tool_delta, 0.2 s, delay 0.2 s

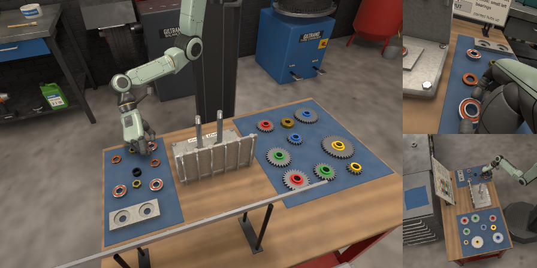R -230 658 599, 34 94 1, -1 1 -100, 24, tips 22 25 130, 22 85 130, 8 53 88, -14 48 78. Base. Camera 666, -4 70 71, 100 6 0

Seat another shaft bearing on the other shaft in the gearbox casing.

R500500501500500500485t500505498i501493498m500500494r500501496 B500500500
